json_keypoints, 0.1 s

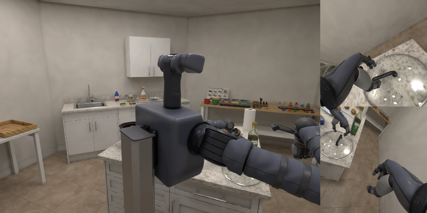R 520 -291 289, 0 -1 -100, 97 26 0, 22, tips 15 21 124, 15 73 126, 7 43 74, -10 40 66, -21 39 59. L 689 62 127, 0 0 -100, -70 71 0, 45, tips 15 -17 124, 24 -77 125, 7 -77 125, -10 -40 66, -21 -39 59. Base. Camera -393 -588 715, 53 81 -22, 84 -55 0
{"right": {"points": [520.0, -290.3, 408.6, 499.7, -296.4, 288.7, 539.9, -285.6, 288.6], "thumb": [15.1, 21.4, 124.1], "index": [15.0, 72.9, 125.8], "middle": [6.6, 43.2, 74.3], "ring": [-10.0, 39.9, 65.8], "little": [-21.1, 39.3, 59.2]}, "left": {"points": [688.7, 61.4, 246.7, 666.4, 84.6, 126.6, 712.0, 38.6, 126.7], "thumb": [15.0, -17.0, 124.1], "index": [23.9, -76.8, 125.3], "middle": [6.6, -76.9, 124.9], "ring": [-9.9, -40.1, 65.8], "little": [-21.5, -38.9, 59.3]}, "base": [0.0, 0.0, 0.000]}

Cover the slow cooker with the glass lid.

{"right": {"points": [520.2, -290.3, 408.5, 499.7, -296.5, 288.6, 540.2, -285.6, 288.4], "thumb": [15.1, 21.5, 124.1], "index": [14.9, 72.7, 125.8], "middle": [6.6, 43.3, 74.5], "ring": [-10.0, 39.8, 65.7], "little": [-21.6, 39.2, 58.7]}, "left": {"points": [689.0, 63.1, 225.5, 669.2, 83.2, 105.3, 709.7, 41.5, 105.7], "thumb": [15.0, -23.0, 124.1], "index": [23.9, -73.8, 125.3], "middle": [6.6, -74.9, 124.9], "ring": [-9.9, -40.1, 66.0], "little": [-21.3, -38.9, 59.3]}, "base": [0.1, 0.0, 0.000]}
